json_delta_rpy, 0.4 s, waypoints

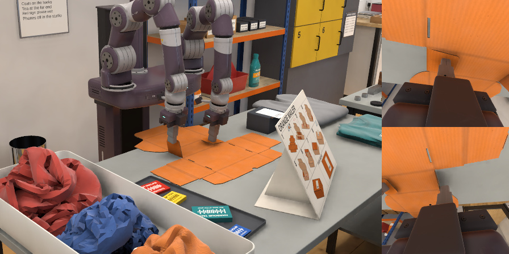R 303 -146 77, -15 9 -98, 1 -100 -9, 0. L 303 75 23, -16 0 -99, 1 -100 0, 0. Base. Camera 1484 -1306 731, -64 68 -34, 72 69 3

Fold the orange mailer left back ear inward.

{"right": {"position": {"x": 1.2, "y": 56.5, "z": -18.1}, "rotation": {"roll": -5.0, "pitch": 0.0, "yaw": 0.2}}, "left": {"position": {"x": 0.7, "y": 0.2, "z": -6.5}, "rotation": {"roll": -0.1, "pitch": 0.4, "yaw": -0.1}, "grip": 0.05}}
